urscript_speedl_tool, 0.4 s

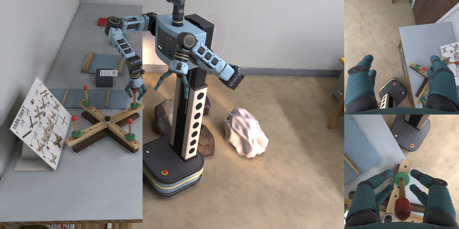R -125 1039 1495, 6 99 11, 89 0 -45, 34, tips 19 -25 131, 19 25 131, -19 26 131, -19 -26 131. L 55 760 1139, -21 88 -43, -98 -16 14, 112, tips 19 66 131, 19 -66 131, -19 -66 131, -19 66 131. Base. Camera 1196, 5 61 79, 100 -7 0

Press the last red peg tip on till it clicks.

speedl(in_tool([-0.008, 0.002, -0.002, 0.00, 0.00, 0.00]), a=5) # right
rq_move(188) # right
set_thumb([0.000, 0.013, 0.000]) # right
set_index([0.000, -0.012, 0.000]) # right
set_middle([0.000, -0.012, 0.000]) # right
set_ring([0.000, 0.012, 0.000]) # right
speedl(in_tool([0.000, 0.000, 0.000, 0.00, 0.00, 0.00]), a=5) # left
rq_move(0) # left
set_thumb([0.000, 0.000, 0.000]) # left
set_index([0.000, 0.000, 0.000]) # left
set_middle([0.000, 0.000, 0.000]) # left
set_ring([0.000, 0.000, 0.000]) # left
set_base([0.000, 0.000, 0.000])
